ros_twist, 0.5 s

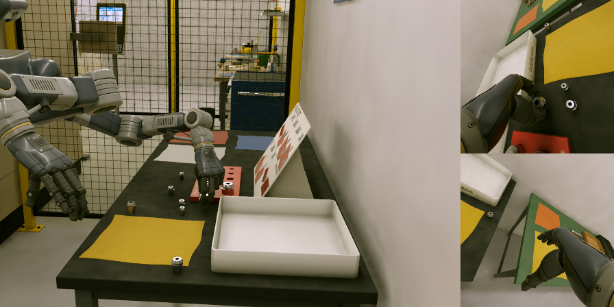R 360 -394 213, 0 0 -100, 96 -28 0, 96, tips 15 -12 123, 21 106 124, 4 106 125, -13 107 122, -28 104 102. L 582 116 46, 0 0 -100, -40 91 0, 24, tips 15 -26 124, 25 -65 126, 7 -66 125, -9 -40 58, -21 -40 53. Base. Camera 721 -1202 554, -5 96 -27, 100 6 2

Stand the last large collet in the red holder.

right_twist: {linear: {x: 0.000, y: 0.000, z: 0.000}, angular: {x: 0.00, y: 0.00, z: 0.00}}
right_gripper: {position: 0.096}
right_thumb: {thumb_x: 0.000, thumb_y: 0.000, thumb_z: 0.000}
right_index: {index_x: 0.000, index_y: 0.000, index_z: 0.000}
right_middle: {middle_x: 0.000, middle_y: 0.000, middle_z: 0.000}
right_ring: {ring_x: 0.000, ring_y: 0.000, ring_z: 0.000}
right_little: {little_x: 0.000, little_y: 0.000, little_z: 0.000}
left_twist: {linear: {x: 0.023, y: 0.068, z: 0.108}, angular: {x: 0.00, y: -0.01, z: 0.34}}
left_gripper: {position: 0.009}
left_thumb: {thumb_x: 0.000, thumb_y: 0.000, thumb_z: 0.000}
left_index: {index_x: 0.000, index_y: 0.000, index_z: 0.000}
left_middle: {middle_x: 0.000, middle_y: 0.000, middle_z: 0.000}
left_ring: {ring_x: -0.001, ring_y: -0.002, ring_z: -0.003}
left_little: {little_x: -0.001, little_y: -0.002, little_z: -0.002}
cmd_vel: {linear: {x: 0.000, y: 0.000}, angular: {z: 0.000}}
